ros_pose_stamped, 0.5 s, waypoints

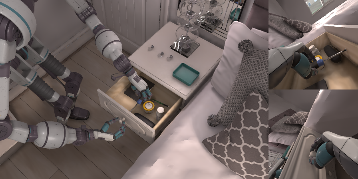R 492 -170 555, 45 89 0, 87 -44 -22, 21, tips 22 36 152, 34 77 154, 9 79 155. L 587 23 568, 23 -11 -97, -88 39 -26, 25, tips 21 -34 153, 33 -77 154, 9 -80 154. Base. Camera 793 -896 2018, -15 55 -82, 97 23 -3
right_pose: {position: {x: 0.4923, y: -0.1703, z: 0.5553}, orientation: {x: -0.640, y: -0.300, z: -0.558, w: 0.434}}
right_gripper: {position: 0.0214}
right_thumb: {thumb_x: 0.0219, thumb_y: 0.0362, thumb_z: 0.1521}
right_index: {index_x: 0.0340, index_y: 0.0766, index_z: 0.1542}
right_middle: {middle_x: 0.0094, middle_y: 0.0794, middle_z: 0.1545}
left_pose: {position: {x: 0.5872, y: 0.0235, z: 0.5685}, orientation: {x: -0.540, y: 0.832, z: -0.110, w: 0.067}}
left_gripper: {position: 0.0249}
left_thumb: {thumb_x: 0.0211, thumb_y: -0.0335, thumb_z: 0.1532}
left_index: {index_x: 0.0335, index_y: -0.0775, index_z: 0.1544}
left_middle: {middle_x: 0.0085, middle_y: -0.0801, middle_z: 0.1541}
base: {forward: 0.0000, left: 0.0000, turn_left: 0.000}

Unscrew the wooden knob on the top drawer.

right_pose: {position: {x: 0.4911, y: -0.1710, z: 0.5551}, orientation: {x: -0.407, y: -0.573, z: -0.704, w: 0.100}}
right_gripper: {position: 0.0069}
right_thumb: {thumb_x: 0.0252, thumb_y: 0.0683, thumb_z: 0.1399}
right_index: {index_x: 0.0308, index_y: 0.0573, index_z: 0.1472}
right_middle: {middle_x: 0.0080, middle_y: 0.0588, middle_z: 0.1454}
left_pose: {position: {x: 0.5863, y: 0.0215, z: 0.5684}, orientation: {x: -0.539, y: 0.832, z: -0.110, w: 0.066}}
left_gripper: {position: 0.0101}
left_thumb: {thumb_x: 0.0253, thumb_y: -0.0725, thumb_z: 0.1382}
left_index: {index_x: 0.0304, index_y: -0.0594, index_z: 0.1474}
left_middle: {middle_x: 0.0085, middle_y: -0.0640, middle_z: 0.1478}
base: {forward: 0.0000, left: -0.0002, turn_left: 0.000}
